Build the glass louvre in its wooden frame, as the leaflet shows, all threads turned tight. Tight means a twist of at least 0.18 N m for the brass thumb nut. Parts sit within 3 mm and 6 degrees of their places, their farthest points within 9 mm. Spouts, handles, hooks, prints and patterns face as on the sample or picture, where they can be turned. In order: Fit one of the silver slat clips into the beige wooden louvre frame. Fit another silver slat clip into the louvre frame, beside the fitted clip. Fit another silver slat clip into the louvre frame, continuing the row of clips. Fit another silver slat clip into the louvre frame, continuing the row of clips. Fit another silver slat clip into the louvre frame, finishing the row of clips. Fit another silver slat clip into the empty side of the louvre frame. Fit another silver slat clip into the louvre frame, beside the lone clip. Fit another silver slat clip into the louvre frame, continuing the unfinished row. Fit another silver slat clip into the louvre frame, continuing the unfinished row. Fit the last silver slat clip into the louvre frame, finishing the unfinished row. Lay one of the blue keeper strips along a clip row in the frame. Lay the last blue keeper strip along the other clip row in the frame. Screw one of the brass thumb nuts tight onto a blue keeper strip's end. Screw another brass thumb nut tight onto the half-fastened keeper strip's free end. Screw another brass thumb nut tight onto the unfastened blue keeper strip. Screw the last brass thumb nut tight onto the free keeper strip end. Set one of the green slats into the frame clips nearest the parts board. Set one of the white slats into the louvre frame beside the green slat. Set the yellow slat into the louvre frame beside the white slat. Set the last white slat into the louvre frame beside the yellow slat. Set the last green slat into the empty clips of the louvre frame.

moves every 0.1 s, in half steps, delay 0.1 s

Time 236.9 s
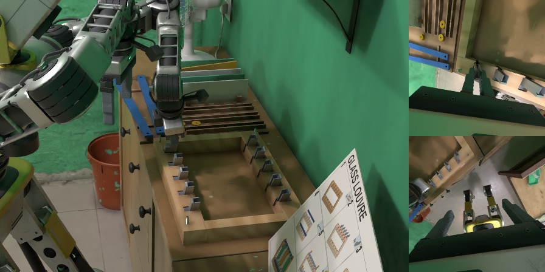C530 R467656544500600500483500402110e455610473 L493712612506589545522543412013e482640655

L499512506
L498510504
L498510504
L499510506
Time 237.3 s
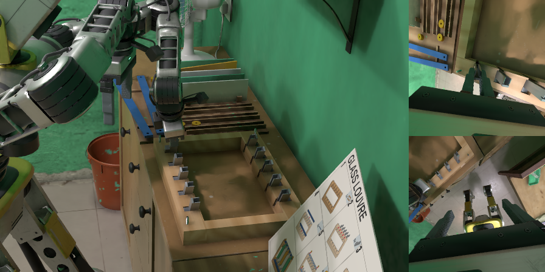C530 R467656544500600500483500402110e455611473 L493714613506589545522543412013e482642656

L499512506
L499510506
L498510504502500499500
L498510504
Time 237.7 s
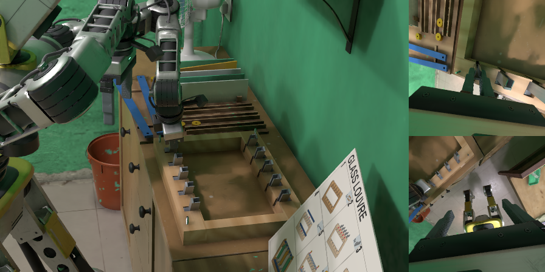C530 R467656544500600500483500402110e455611473 L493716614506589545522543412013e481643657

L499510506
L499510506
L499510506
L499508503
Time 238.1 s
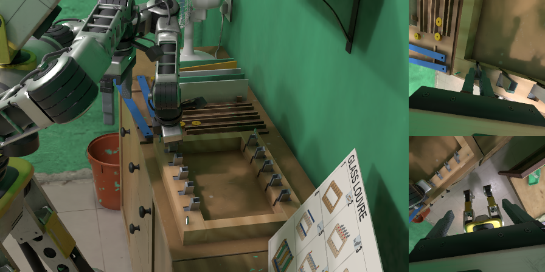C530 R467656544500600500483500402110e455611473 L492718615507589546522543412013e481644657

L499506503
hold
L500500500
hold
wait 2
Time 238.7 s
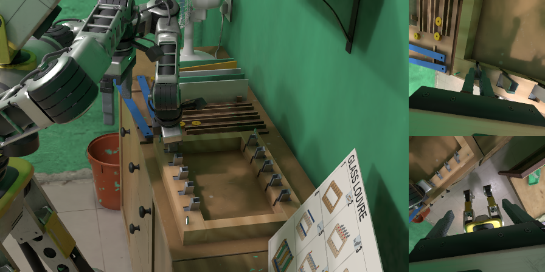C530 R467656544500600500483500402110e455611473 L492719615507589546522543413013e481644657

hold
hold
L500500500500500500510
hold
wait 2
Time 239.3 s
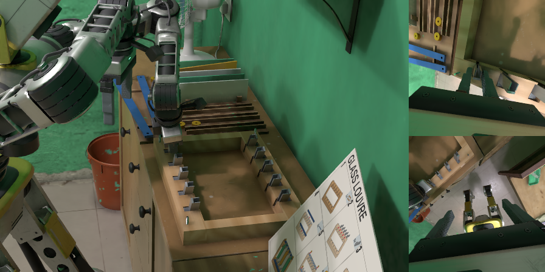C530 R467656544500600500483500402110e455611473 L492719615507589546522543413023e481644657

hold
L501488494
L502472489
L502446492497492499500
L498432504495482496500
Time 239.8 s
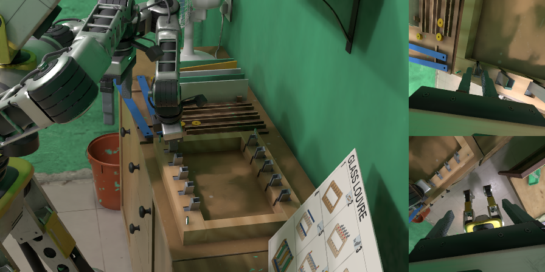C530 R467656544500600500483500402110e455611473 L493715614506589546522543413023e482643656

L488452539491468494500
L477488578490458492520
L470510599489452491500
L470514602488450489500
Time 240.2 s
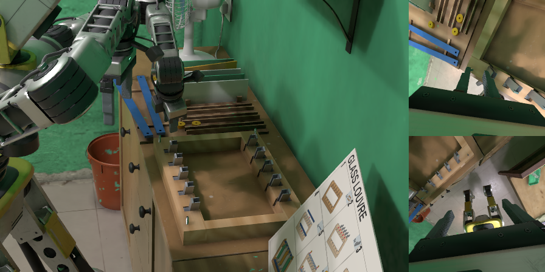C530 R467656544500600500483500402110e455611473 L489707625500592540546536419042e472641667

L471514601486452490500
L471516601486452490500
L471516601489452491500
L473516600489450491500
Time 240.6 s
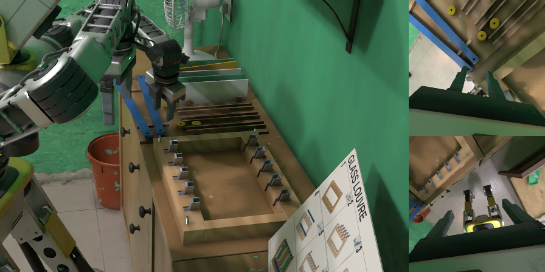C530 R467656544500600500483500402110e455611473 L483710646495596529574523437043e445650685

L473516600489450491500e381546512
L473516600489452491500e386550502
L473514600489452491500
L473514600489452491500
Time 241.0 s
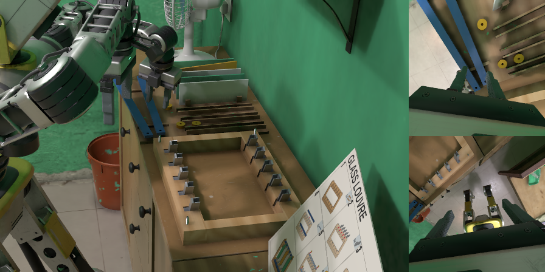C530 R467655544500600500483500401110e455611473 L478713667493598518593513467043e419660688

L473516600489452491500
L476514600488452489500e444524485
L478514597488452489500e459522486
L481512590491456489500e473518489
